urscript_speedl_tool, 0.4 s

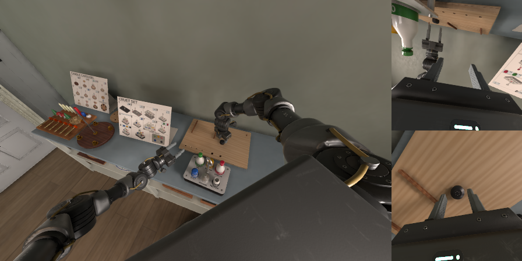R 192 754 560, 18 97 14, 61 0 -79, 49. L -105 671 436, 67 14 73, -74 0 68, 62. Base. Camera 815, 0 76 65, 100 0 0

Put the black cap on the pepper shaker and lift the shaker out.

speedl(in_tool([-0.001, 0.001, 0.013, -0.01, 0.00, 0.02]), a=5) # right
rq_move(141) # right
speedl(in_tool([0.000, 0.000, 0.000, 0.00, 0.00, 0.00]), a=5) # left
rq_move(112) # left
set_base([0.000, 0.000, 0.000])
